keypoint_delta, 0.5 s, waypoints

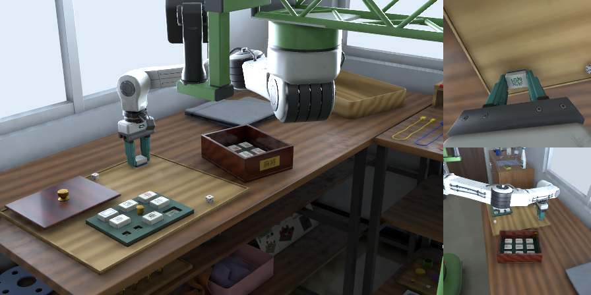R -250 647 1517, 0 100 0, -70 1 -71, 41. Base. Camera 675, 0 38 93, 100 1 0

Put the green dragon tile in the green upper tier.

R501486499493499489509499509 B500500500
